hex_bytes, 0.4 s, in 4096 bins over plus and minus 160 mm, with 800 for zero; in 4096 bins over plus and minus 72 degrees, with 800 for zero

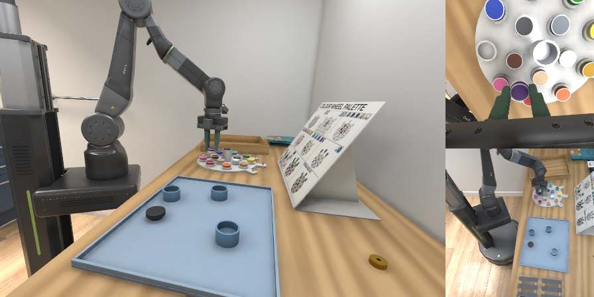R -35 176 784, 0 100 0, 90 -1 -44, 29. Camera 249, 1 22 97, 100 -5 0

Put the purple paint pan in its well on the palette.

A995A687B7FF7FB80EFFF
